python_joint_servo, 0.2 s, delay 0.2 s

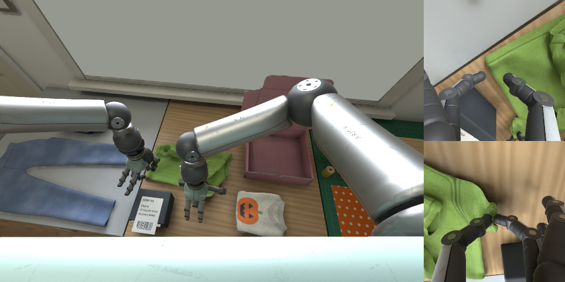R joints 76 0 -114 100 -68 -17 19, 333 50 38, -3 1 -100, -99 17 3, 0, tips 0 -11 143, 23 78 145, 0 6 143, -23 78 145. L joints 83 46 -118 109 -62 -15 -74, 425 250 52, -2 3 -100, 70 -71 -3, 26, tips 0 23 145, 23 -103 129, 0 -21 147, -23 -101 131. Torso joints 795. Base. Head 0 57. Camera 125 2 747, 54 0 -84, 0 -100 0
right.servo_j([1.323, 0.003, -1.985, 1.742, -1.188, -0.289, 0.326])
right.gripper.move(0.000)
right.move_thumb(0.000, -0.011, 0.143)
right.move_index(0.023, 0.078, 0.145)
right.move_middle(0.000, 0.006, 0.143)
right.move_ring(-0.023, 0.078, 0.145)
left.servo_j([1.455, 0.796, -2.054, 1.905, -1.086, -0.253, -1.297])
left.gripper.move(0.026)
left.move_thumb(0.000, 0.023, 0.145)
left.move_index(0.023, -0.103, 0.129)
left.move_middle(0.000, -0.021, 0.147)
left.move_ring(-0.023, -0.101, 0.131)
torso.move(0.795)
base.move(0.000, 0.000, 0.000)
head.move(-0.001, 0.999)

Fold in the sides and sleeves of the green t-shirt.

right.servo_j([1.389, 0.037, -1.924, 1.777, -1.238, -0.210, 0.326])
right.move_thumb(0.000, 0.001, 0.138)
right.move_index(0.023, 0.077, 0.145)
right.move_middle(0.000, -0.011, 0.135)
left.move_index(0.023, -0.102, 0.129)
left.move_middle(0.000, -0.022, 0.147)
left.move_ring(-0.023, -0.103, 0.129)
